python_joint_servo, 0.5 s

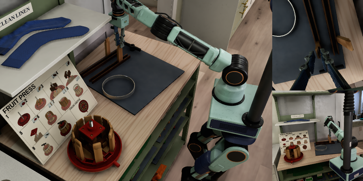R joints 0 65 -63 48 54 89 73, 644 -239 151, 0 0 -100, 91 -41 0, 20. Torso joints 386. Base. Camera 155 1094 1108, 21 -70 -68, -96 -28 0
arm.servo_j([-0.002, 1.136, -1.102, 0.834, 0.945, 1.554, 1.270])
arm.gripper.move(0.020)
torso.move(0.386)
base.move(0.000, 0.000, 0.000)

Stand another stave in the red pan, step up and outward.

arm.servo_j([-0.009, 1.145, -1.095, 0.857, 0.947, 1.529, 1.262])
arm.gripper.move(0.000)
